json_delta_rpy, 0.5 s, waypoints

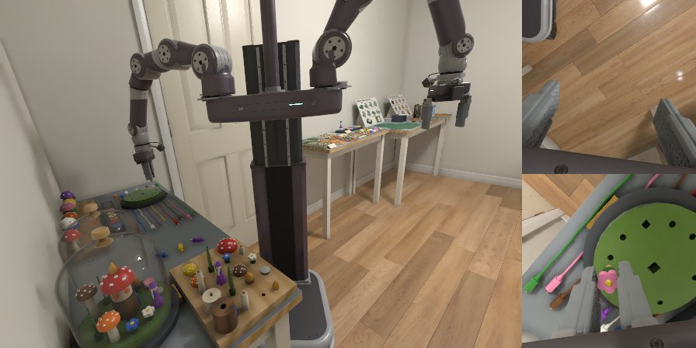R -119 -605 876, 0 1 -100, 99 14 0, 21. L 66 546 1057, 0 0 -100, 0 100 0, 94. Base. Camera 879 25 1199, -94 -10 -32, -8 99 -8

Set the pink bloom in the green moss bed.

{"right": {"position": {"x": 1.2, "y": -4.2, "z": -25.8}, "rotation": {"roll": -0.1, "pitch": 0.0, "yaw": 0.9}, "grip": 0.20}, "left": {"position": {"x": 0.0, "y": -0.3, "z": 0.1}, "rotation": {"roll": 0.0, "pitch": 0.1, "yaw": 0.0}}, "base": {"forward": 0.0, "left": 0.2, "turn_left": 0.0}}
